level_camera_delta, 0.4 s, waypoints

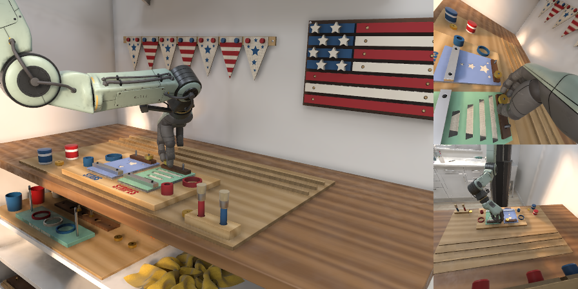R -133 314 1075, -1 100 4, -28 -4 96, 29, tips 20 32 149, 31 80 150, 8 80 150, -13 49 79. Base. Camera 380, 0 24 97, 100 -2 0

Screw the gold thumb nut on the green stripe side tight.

R501500501499424499499t499501500m500500499r500500500 B500500500
